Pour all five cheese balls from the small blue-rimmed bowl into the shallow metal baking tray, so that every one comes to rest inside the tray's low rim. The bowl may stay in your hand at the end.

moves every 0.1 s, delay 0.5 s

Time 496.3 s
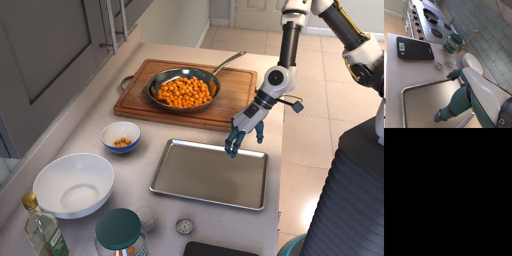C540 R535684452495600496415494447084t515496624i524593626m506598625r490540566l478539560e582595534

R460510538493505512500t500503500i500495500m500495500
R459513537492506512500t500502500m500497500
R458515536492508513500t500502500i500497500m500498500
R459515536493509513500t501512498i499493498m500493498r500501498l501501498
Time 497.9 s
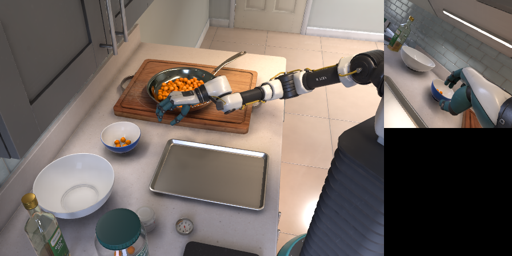C540 R470701503442580485422440484039t515520624i523574625m506574625r490540566l479539560e590696538

hold
hold
hold
hold
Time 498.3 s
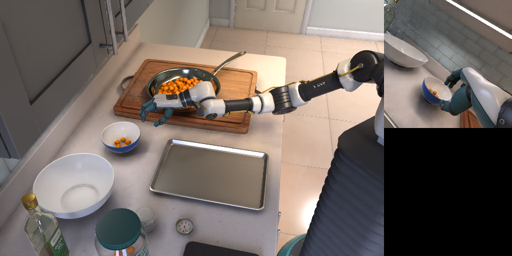C540 R457704507440579492421439490039t515520624i523574625m506574625r490540566l479539560e582697525

hold
R502496499
R503495499
hold
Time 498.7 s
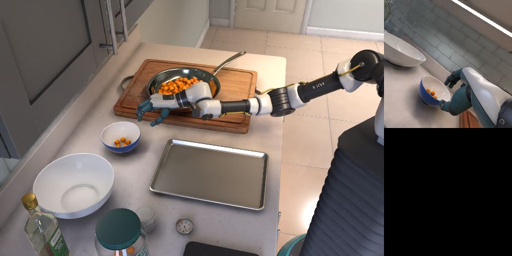C540 R456704507440579492421439490039t515520624i523574625m506574625r490540566l479539560e582697525

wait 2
R497508499
R492519498
R488528497
R487529497500500501500t500504500i500496500m500496500
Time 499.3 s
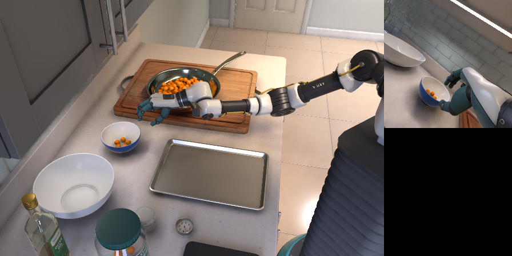C540 R456704507439579492421439490039t515520624i523574625m506574625r490540566l479539560e582697525

R488527498t501510499i500495499m500496499r500500499l500500499
R490525498t500504500i500496500m500496500r500499500l501500500
R491521498t500503500i500496500m500496500
R493517498t499501501l500500501
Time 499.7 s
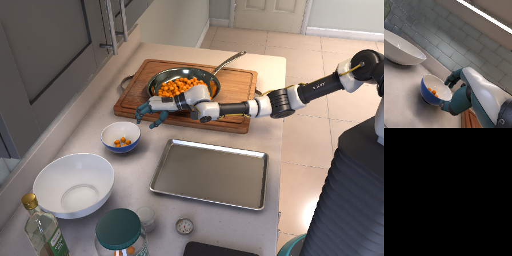C540 R453710507440579492421439490039t515520624i523574625m506574625r490540566l479539560e580697520

R497510498i500496500m500496500
Rt500503500i500496500m500496500r500501500
Rt500505500i500496500m500496500
Rt500505500i500496500m500496500
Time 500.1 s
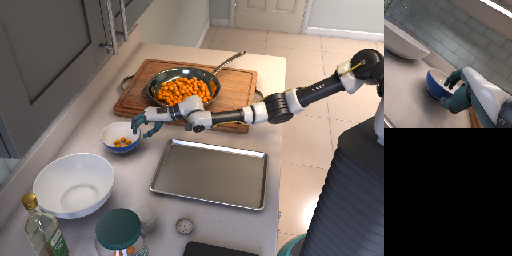C540 R448721506439579492422439490028t516526624i523569625m506569625r490540566l479539559e576695512

Rt500504500i500496500m500496500
Rt500504500i500496500m500496500
Rt500504500i500496500m500496500
Rt500504500i500496500m500496500
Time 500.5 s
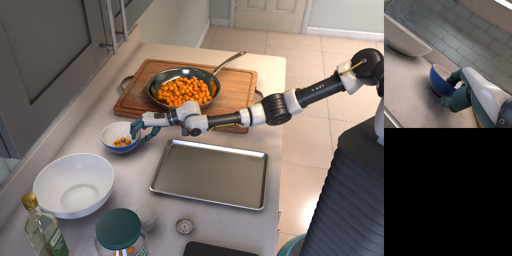C540 R446724506439579492422438490020t515529624i523564625m506564625r490540566l478539560e575694510

Rt500505500i500495500m500496500
Rt500505500i500495500m500496500
Rt500500499i500495500m500496500
Rt500499499i500495500m500496500
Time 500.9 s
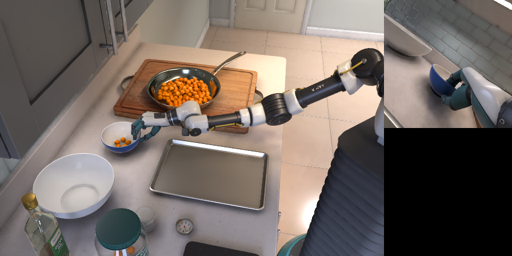C540 R446724506439579492422438490010t515534624i523560625m506559625r490540566l478539560e574694510

Rt501517494i499493497m500494497r500500499l501500499
Rt504533485i497487493m499488492r500500497l501500497
Rt506544476i495482490m499483489
Rt506541477i495481490m499482489r500500497l501500497
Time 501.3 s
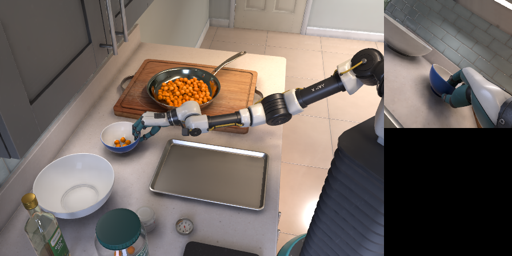C540 R447724506439579492422438490004t515536625i524555626m506555625r490540566l478539560e575694510

Rt506539478r500500497l501500497
R502495499
Rm499481488r500500497l500500498
Rr500500497l500500498
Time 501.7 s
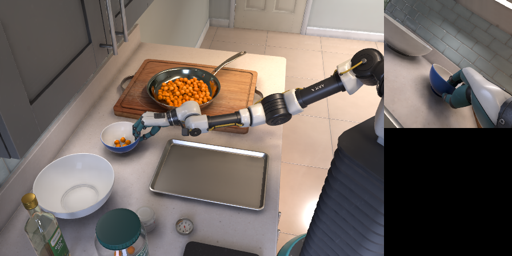C540 R447724506439579492422439490000t515539624i524554625m505554625r490540564l479539558e575694510

hold
Rr500501497l500501498
hold
R503492499
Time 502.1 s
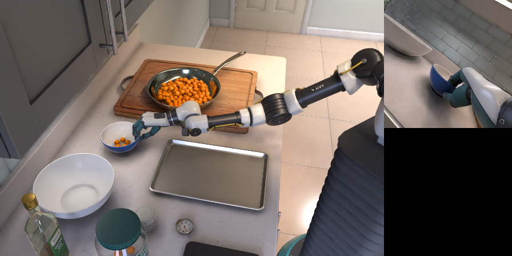C540 R446724506439579492422439490000t514540624i523554625m506554625r490540561l479539555e574694510

R503485499r499501499l500501499
R503475500
R503466500
R504467500t507538478r500502499l500501499
